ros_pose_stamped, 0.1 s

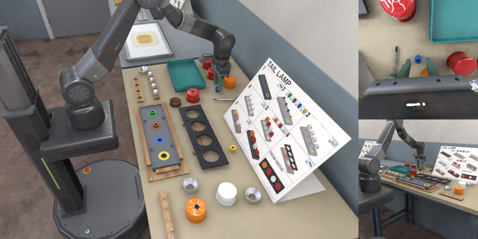R 664 28 40, 0 0 -100, 1 100 0, 40. Base. Camera 236 -892 760, 18 70 -69, 97 -25 0
pose: {position: {x: 0.6637, y: 0.0275, z: 0.0398}, orientation: {x: -0.003, y: -1.000, z: 0.001, w: 0.002}}
gripper: {position: 0.0402}
base: {forward: 0.0000, left: 0.0000, turn_left: 0.000}

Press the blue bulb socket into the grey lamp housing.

pose: {position: {x: 0.6636, y: 0.0276, z: 0.0280}, orientation: {x: -0.003, y: -1.000, z: 0.001, w: 0.002}}
base: {forward: 0.0000, left: -0.0001, turn_left: 0.000}
